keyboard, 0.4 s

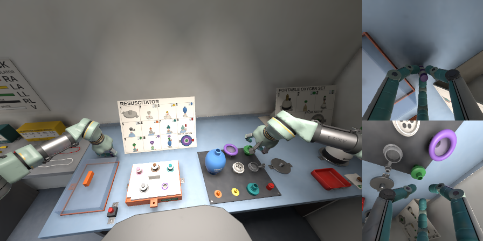R 358 471 412, 15 87 48, -19 -45 87, 31, tips 0 -24 147, 20 12 146, -20 12 147. L -387 590 439, -3 97 24, -10 -24 96, 16, tips 0 15 147, 13 -8 147, -15 -9 147. Base. Camera 616, 0 63 77, 100 0 0

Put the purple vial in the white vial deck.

L> d2 r25 s1 e1 x16 thumb 0 -1 -1 index -4 2 -2 middle 0 1 -1
